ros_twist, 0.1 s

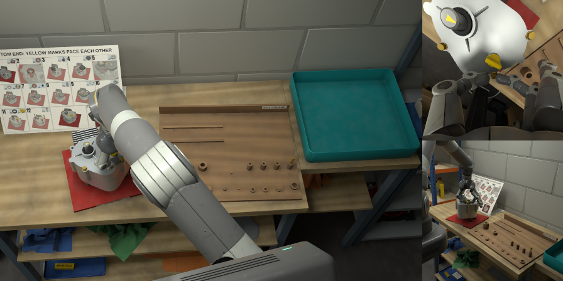R 620 295 170, 0 0 -100, 55 -83 0, 11, tips 0 -18 158, 30 101 174, 0 16 160, -30 105 171. Base. Camera -159 240 1441, 52 -15 -84, -21 -98 4

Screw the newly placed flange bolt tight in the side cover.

twist: {linear: {x: 0.001, y: 0.004, z: -0.005}, angular: {x: -0.01, y: 0.00, z: 1.83}}
gripper: {position: 0.011}
thumb: {thumb_x: 0.000, thumb_y: 0.000, thumb_z: 0.000}
index: {index_x: 0.000, index_y: 0.028, index_z: -0.020}
middle: {middle_x: 0.000, middle_y: 0.000, middle_z: 0.000}
ring: {ring_x: 0.000, ring_y: 0.032, ring_z: -0.017}
cmd_vel: {linear: {x: 0.000, y: 0.000}, angular: {z: 0.00}}
